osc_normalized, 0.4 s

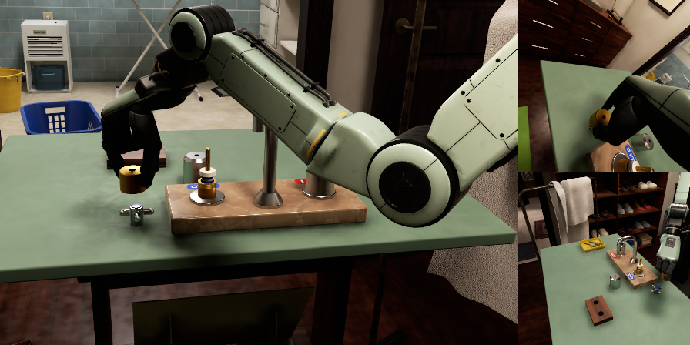R 696 229 910, 0 0 -100, 94 35 0, 19, tips 19 30 148, 20 83 150, 8 54 76, -13 52 68. Base. Camera -119 558 1278, 76 -53 -39, -56 -83 4

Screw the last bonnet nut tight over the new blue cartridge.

[0.012, -0.458, 0.235, 0.008, 0.006, 0.249, 0.93, 0.000, 0.000, 0.000, 0.000, 0.000, 0.000, 0.000, 0.000, 0.000, 0.000, 0.000, 0.000, 0.000, 0.000, 0.000]
